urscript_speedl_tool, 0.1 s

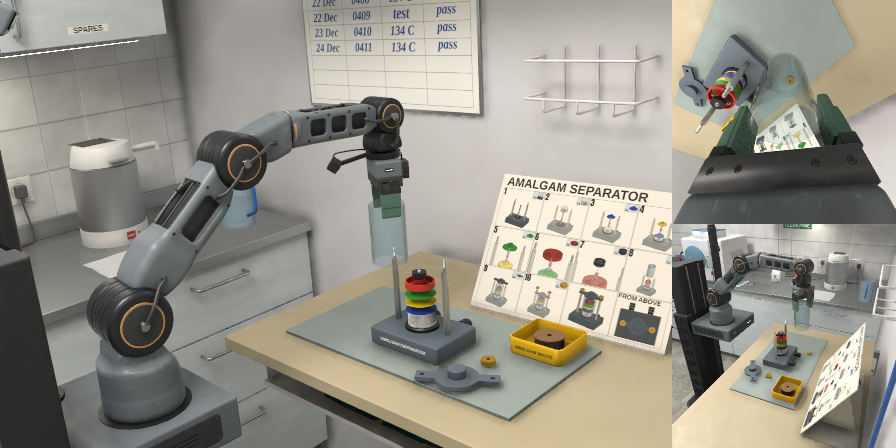R 67 433 1509, 0 100 0, -15 0 99, 74. Base. Camera 690, -3 29 96, 100 9 0

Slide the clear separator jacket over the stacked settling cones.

speedl(in_tool([-0.015, -0.090, -0.201, 0.00, 0.00, 0.00]), a=5)
rq_move(81)
set_base([0.000, 0.000, 0.00])
